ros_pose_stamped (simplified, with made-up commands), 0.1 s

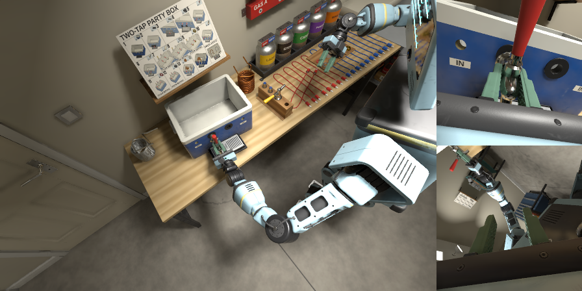R 366 -185 341, -11 89 -44, -63 -40 -66, 42. L 594 371 159, 91 -41 -2, -41 -91 3, 23. Base. Camera 151 642 1079, 41 -26 -87, -74 -65 -16
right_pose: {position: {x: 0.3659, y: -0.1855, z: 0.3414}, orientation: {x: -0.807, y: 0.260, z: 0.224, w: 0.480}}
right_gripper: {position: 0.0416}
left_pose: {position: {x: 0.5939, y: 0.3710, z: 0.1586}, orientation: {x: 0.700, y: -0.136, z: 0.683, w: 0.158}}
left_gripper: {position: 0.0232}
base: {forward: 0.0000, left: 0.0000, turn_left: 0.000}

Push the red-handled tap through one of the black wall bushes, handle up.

right_pose: {position: {x: 0.3661, y: -0.1857, z: 0.3413}, orientation: {x: -0.807, y: 0.260, z: 0.224, w: 0.480}}
left_pose: {position: {x: 0.6063, y: 0.3650, z: 0.1596}, orientation: {x: 0.694, y: -0.155, z: 0.689, w: 0.140}}
left_gripper: {position: 0.0000}
